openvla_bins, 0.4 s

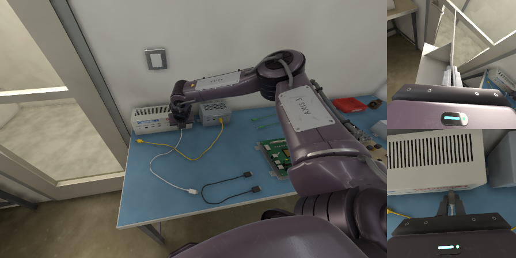R -65 -19 762, -9 31 95, 98 -13 13, 15. L -677 131 175, -30 -8 95, 72 -67 18, 3. Base. Head -25 46. Camera 598, 0 -69 -72

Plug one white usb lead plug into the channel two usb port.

126 121 135 128 128 128 0 128 128 128 128 128 128 0 128 128 128 128 128
